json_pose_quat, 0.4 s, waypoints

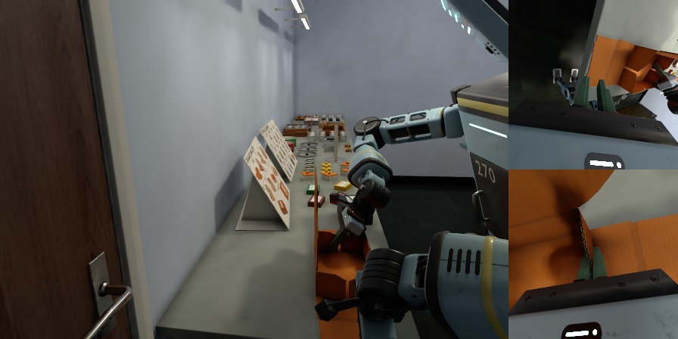R 472 -134 20, 56 0 -83, 0 -100 0, 3. L 445 294 84, 2 -56 -83, 1 -83 56, 15. Base. Camera 558 873 552, 14 -95 -27, -99 -13 -4
{"right": {"position": [0.472, -0.134, 0.020], "rotation": [0.001, -0.956, 0.002, -0.295], "gripper": 0.003}, "left": {"position": [0.445, 0.294, 0.084], "rotation": [0.293, 0.956, 0.010, 0.008], "gripper": 0.015}, "base": [0.000, 0.000, 0.000]}

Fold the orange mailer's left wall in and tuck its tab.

{"right": {"position": [0.472, -0.137, 0.013], "rotation": [0.001, -0.953, -0.003, -0.303], "gripper": 0.000}, "left": {"position": [0.445, 0.295, 0.081], "rotation": [0.295, 0.955, 0.009, 0.004], "gripper": 0.009}, "base": [-0.001, 0.000, 0.000]}
